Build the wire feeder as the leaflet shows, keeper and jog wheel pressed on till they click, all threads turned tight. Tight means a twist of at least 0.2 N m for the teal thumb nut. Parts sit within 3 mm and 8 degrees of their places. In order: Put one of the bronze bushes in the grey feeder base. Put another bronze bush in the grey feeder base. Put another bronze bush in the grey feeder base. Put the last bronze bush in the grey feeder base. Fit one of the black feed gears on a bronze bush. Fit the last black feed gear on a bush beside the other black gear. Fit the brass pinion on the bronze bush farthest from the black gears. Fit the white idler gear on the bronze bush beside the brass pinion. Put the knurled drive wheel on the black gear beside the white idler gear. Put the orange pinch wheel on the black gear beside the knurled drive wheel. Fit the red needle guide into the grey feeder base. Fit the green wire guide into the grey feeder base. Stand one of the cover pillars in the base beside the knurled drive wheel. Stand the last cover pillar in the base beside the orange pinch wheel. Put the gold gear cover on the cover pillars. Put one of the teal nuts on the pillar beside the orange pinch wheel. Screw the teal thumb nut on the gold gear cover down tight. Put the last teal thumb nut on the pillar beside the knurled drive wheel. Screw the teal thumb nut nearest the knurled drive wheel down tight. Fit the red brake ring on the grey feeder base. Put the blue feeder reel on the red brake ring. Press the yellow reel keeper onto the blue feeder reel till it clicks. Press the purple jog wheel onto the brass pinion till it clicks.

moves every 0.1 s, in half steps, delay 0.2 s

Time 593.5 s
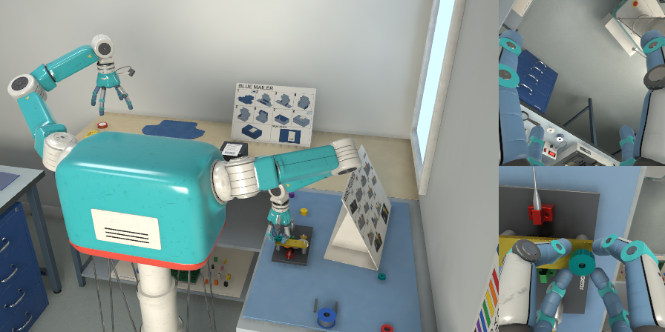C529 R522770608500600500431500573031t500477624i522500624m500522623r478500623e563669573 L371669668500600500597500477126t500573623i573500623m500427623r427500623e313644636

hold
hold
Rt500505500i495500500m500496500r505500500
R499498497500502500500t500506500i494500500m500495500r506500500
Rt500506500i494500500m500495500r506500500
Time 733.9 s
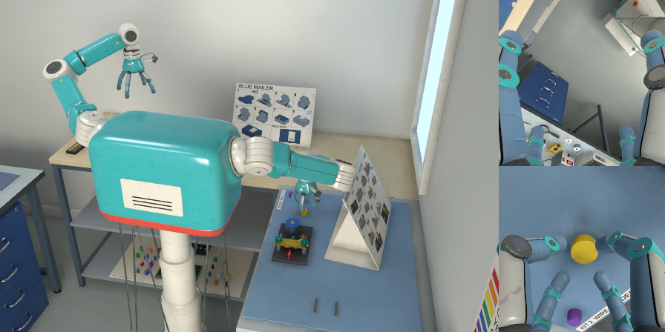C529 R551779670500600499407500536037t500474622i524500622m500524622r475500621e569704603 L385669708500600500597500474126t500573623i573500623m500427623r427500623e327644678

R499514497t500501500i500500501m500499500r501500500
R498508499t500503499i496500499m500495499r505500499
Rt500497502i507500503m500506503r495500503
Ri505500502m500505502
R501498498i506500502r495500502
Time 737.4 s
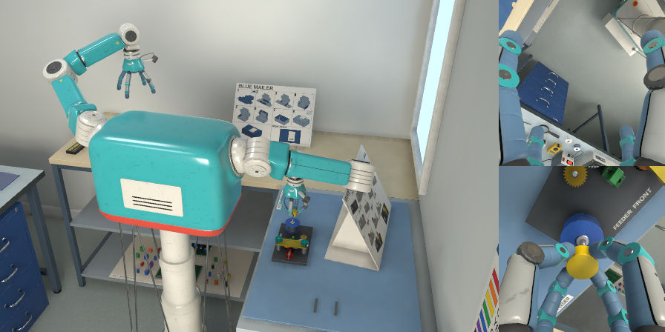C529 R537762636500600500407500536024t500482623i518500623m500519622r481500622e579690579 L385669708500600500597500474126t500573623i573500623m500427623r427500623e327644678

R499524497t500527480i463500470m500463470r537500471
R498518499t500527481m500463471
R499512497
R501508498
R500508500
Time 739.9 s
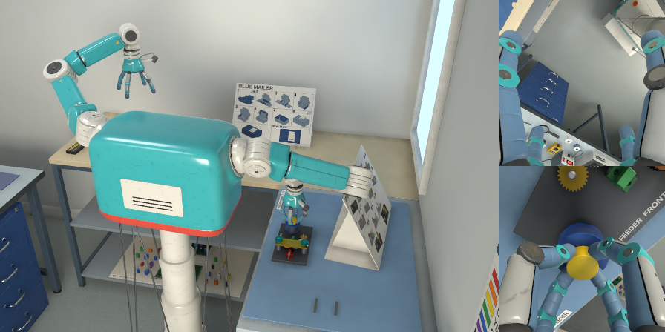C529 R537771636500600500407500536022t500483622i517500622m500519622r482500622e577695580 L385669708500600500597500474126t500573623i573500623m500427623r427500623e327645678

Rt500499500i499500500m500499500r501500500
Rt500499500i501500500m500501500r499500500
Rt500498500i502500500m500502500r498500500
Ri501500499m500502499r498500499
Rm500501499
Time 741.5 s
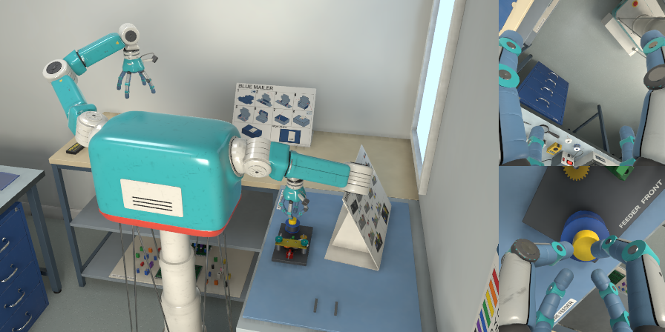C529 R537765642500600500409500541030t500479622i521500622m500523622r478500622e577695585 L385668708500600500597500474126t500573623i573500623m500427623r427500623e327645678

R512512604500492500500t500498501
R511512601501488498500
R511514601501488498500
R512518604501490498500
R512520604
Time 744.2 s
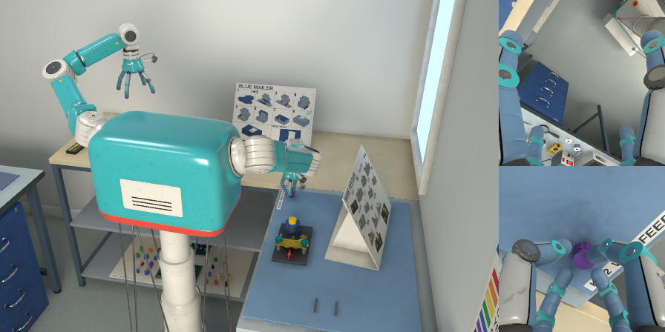C529 R541781701500600500406500535032t500478623i516500619m500523623r478500623e546707632 L385669708500600500597500474126t500573623i573500623m500427623r427500623e327645678

R500472500t500499500i500500499
R499456497i493500497
R497452496500498500500i491500497
R500468500
R502488501500502500500
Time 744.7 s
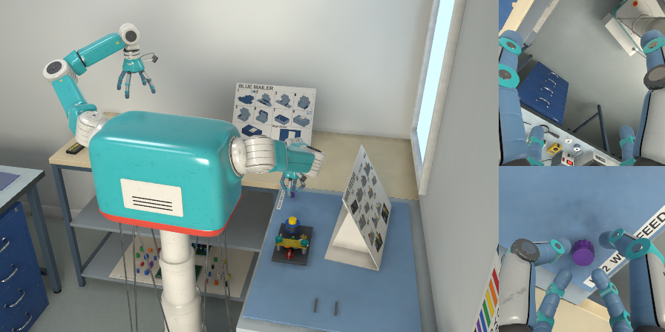C529 R540777701500600500406500535034t500477623i528500624m500523623r476500623e549704631 L385668708500600500597500474126t500573623i573500623m500427623r427500623e327645678

hold
hold
hold
R499508497t500503499i495500499m500496499r504500499
R499518497t500507498i490500497m500491497r509500497
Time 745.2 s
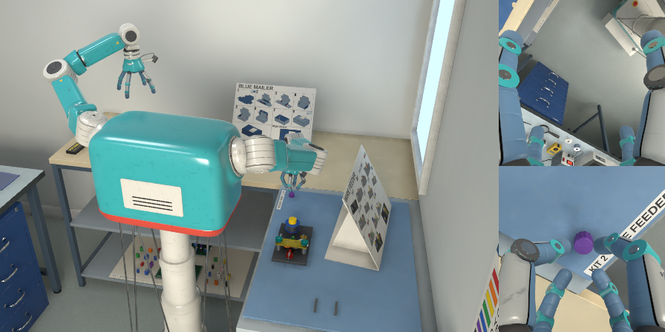C529 R541775701500600500407500536034t500477623i524500624m500523623r476500623e550704631 L385669708500600500597500474126t500573623i573500623m500427623r427500623e327645678

R499526497t500501500i499500500m500499500r501500500
R499528497m500502501
R499522497
R499514497
R498510499
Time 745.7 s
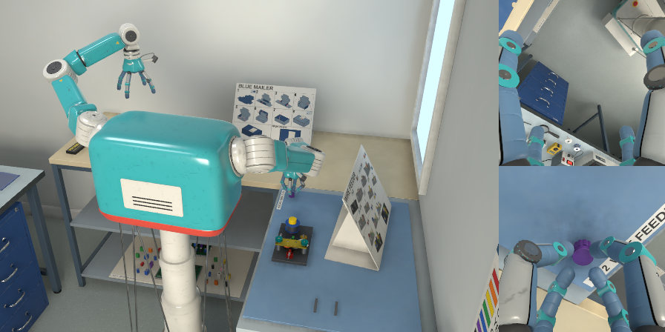C529 R541782701500600500407500536029t500479623i521500623m500521623r479500623e547707632 L385669708500600500597500474126t500573623i573500623m500427623r427500623e327645678

R500506500
hold
hold
hold
hold
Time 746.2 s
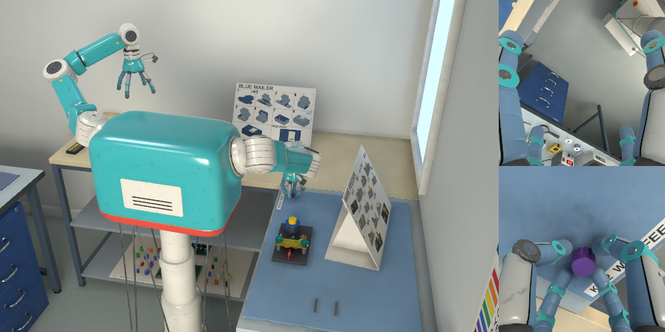C529 R541783701500600500407500536030t500478623i522500623m500522623r478500623e546707632 L385669708500600500597500474126t500573623i573500623m500427623r427500623e327645678

Rt500504500i496500500m500496500r504500500
Rt500505500i495500500m500495500
Rt500505500i495500500m500495500r505500500
Rt500505500i494500500m500495500r505500500
Rt500501500m500499500r505500500
Rt500502499i495500498m500496498r503500499
Rt500507496i489500494m500489494r509500495
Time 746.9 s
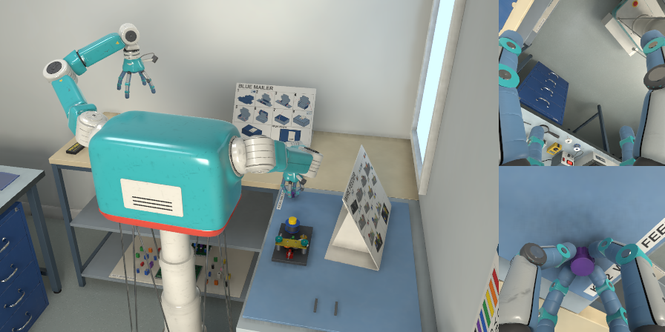C529 R541783701500600500407500536022t500483624i518500624m500518624r483500624e546707632 L385669708500600500597500474126t500573623i573500623m500427623r427500623e327645678

Rt500511494i484500490m500483491r515500491
Rt500511494i483500491m500483491r516500491
R499490497i484500492m500484492
R498482495
R497478483500506500500
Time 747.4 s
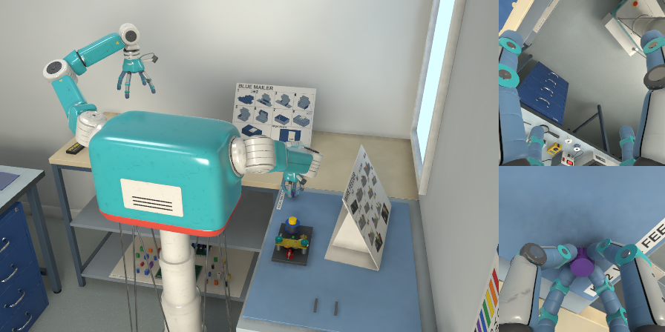C529 R541783701500600500407500536019t500485622i516500623m500516622r484500622e546707632 L385669708500600500597500474126t500573623i573500623m500427623r427500623e327645678

R496480467500514500500
R496478445500522500500
R496474427500524500500
R499472411499520502500
R503472403499512502500
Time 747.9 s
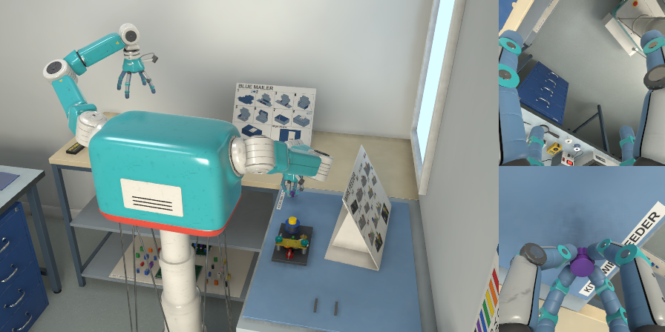C529 R540777690501600500413500549019t500485622i516500623m500516622r484500622e557706621 L385669708500600500597500474126t500573623i573500623m500427623r427500623e327645678

R507472399
R512472399
R513472400499496502500
R512472399499492502500
R512474399497490501500
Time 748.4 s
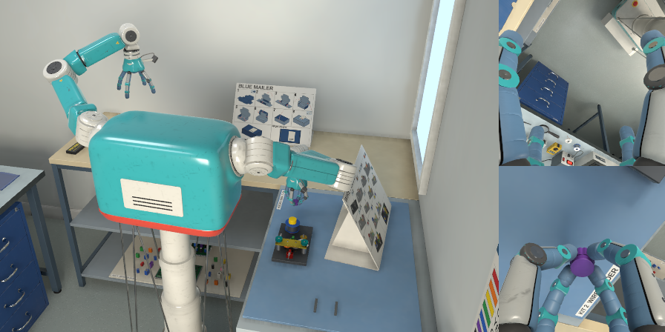C529 R543770663500600500415500552019t500485622i516500623m500516622r484500622e572701598 L385669708500600500597500474126t500573623i573500623m500427623r427500623e327645678

R511476401497490501500
R509480400499490502500
R506486401500488500500
R505490407500486500500
R504492419499488502500
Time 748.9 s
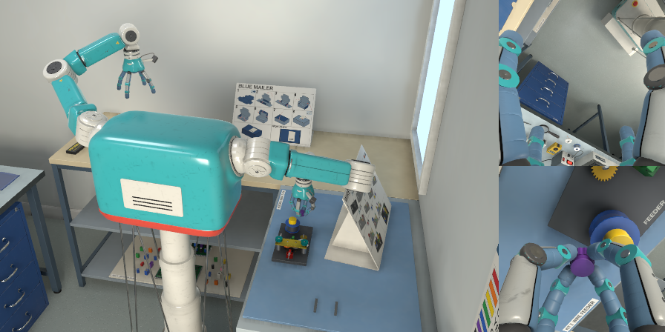C529 R545765636500600500410500544019t500485622i516500623m500516622r484500622e579687576 L385669708500600500597500474126t500573623i573500623m500427623r427500623e327645678

R501494438499490502500
R502496454500492500500
R501496476
hold
R500498500
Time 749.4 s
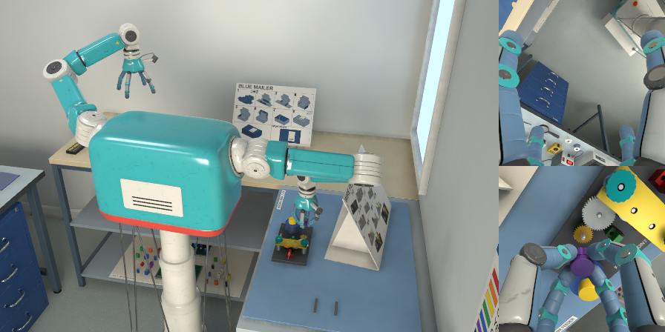C529 R546764621500600500407500536019t500485622i516500623m500516622r484500622e580677566 L385669708500600500597500474126t500573623i573500623m500427623r427500623e327645678

hold
hold
hold
R501508498t500517490i474500484m500475485r524500485
R501518498t500526482i464500471m500464472r535500472
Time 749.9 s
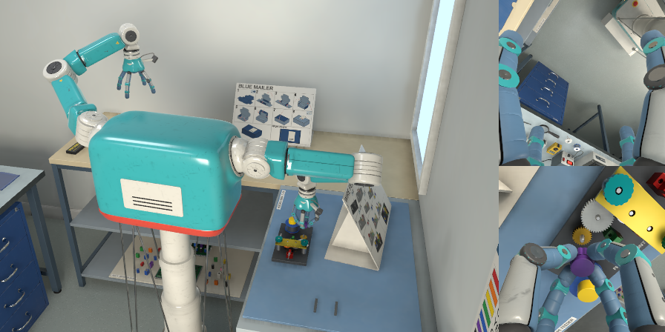C529 R546764621500600500407500536019t500485622i516500623m500516622r484500622e580677566 L385669708500600500597500474126t500573623i573500623m500427623r427500623e327645678

R499524497t500527480i463500468m500463469r536500469
R499526497
R499524497r536500470
R499518497t500526481
R500510500
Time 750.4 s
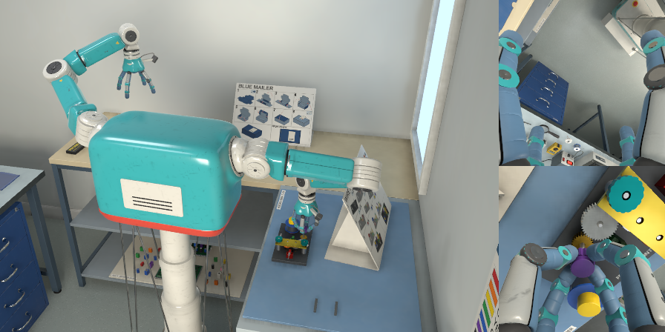C529 R546771620500600500407500536017t500486622i515500622m500516622r485500622e579682566 L385669708500600500597500474126t500573623i573500623m500427623r427500623e327645678

R500508500
R500508500
R499510497
R499508497
R500506500
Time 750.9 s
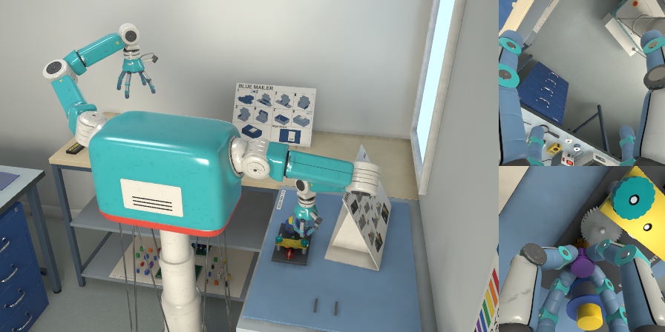C529 R546775620500600500407500536017t500486622i515500622m500516622r485500622e579685566 L385669708500600500597500474126t500573623i573500623m500427623r427500623e327645678

R500506500
R501504498
R499506497
R499512497e499506506
R499518497
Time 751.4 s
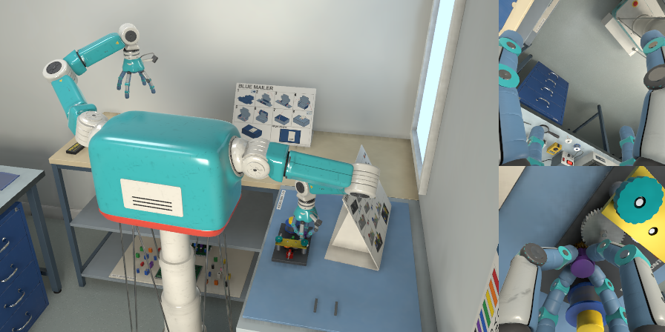C529 R546776621500600500407500536017t500486622i515500622m500515622r485500622e579687566 L385669708500600500597500474126t500573623i573500623m500427623r427500623e327645678

R499524497
hold
hold
R501512498
R501504498
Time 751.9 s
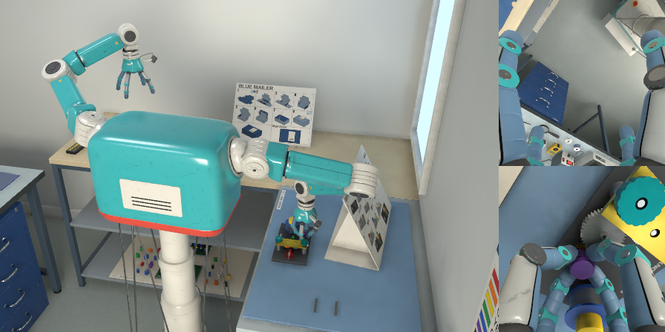C529 R546777621501600500407500536016t500486621i515500622m500515621r485500621e579687567 L384669708500600500597500474126t500573623i573500623m500427623r427500623e327645678

R501496498
R501492498
R501492498
hold
hold
R501492498t500514492i479500487m500478487r521500487
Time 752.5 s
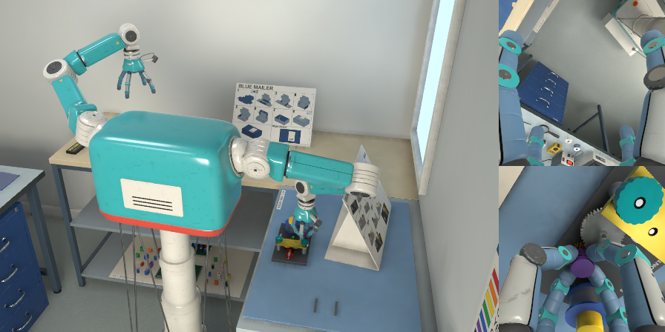C529 R546776621500600500407500536017t500486622i515500622m500516622r485500622e579686567 L385669708500600500597500474126t500573623i573500623m500427623r427500623e327645678

Rt500499500i499500500m500499500r501500500
Rt500498500i501500500m500501500r499500500
Rt500498500i502500500m500502500r498500500
Ri501500499m500501499
hold
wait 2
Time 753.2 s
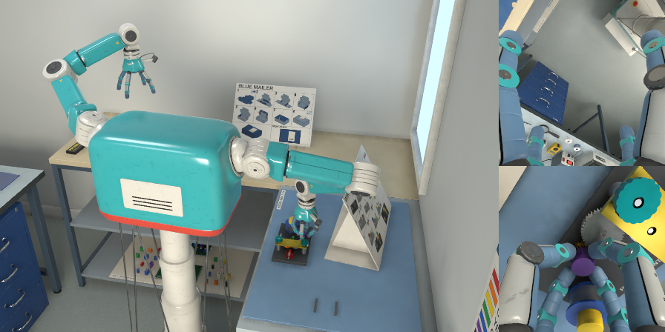C529 R546775620500600500407500536023t500483622i518500622m500519622r482500622e579685567 L385669708500600500597500474126t500573623i573500623m500427623r427500623e327644678

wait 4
R498490499
R498480499
R500464500500498500500i501500500
R500448500t500498500i502500500m500501500r498500500
R500430500500498500500t500497501i502500501m500502501
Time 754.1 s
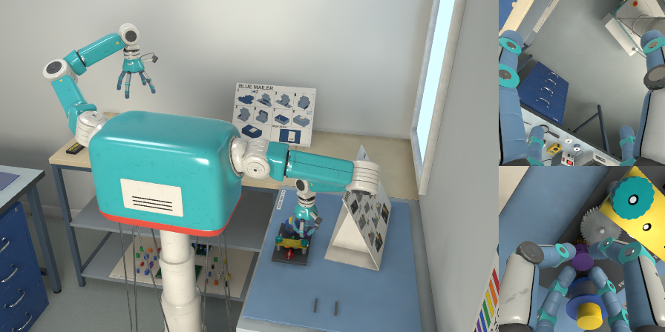C529 R546771621500600500406500535023t500483622i518500622m500519622r482500622e580682567 L385669708500600500597500474126t500573623i573500623m500427623r427500623e327645678

R501416503500496500500t500497501i502500501r497500501
R500414504500496500500
R501422503500496500500
R500438500499500502500
R498458495499506502500t500499500i501500500
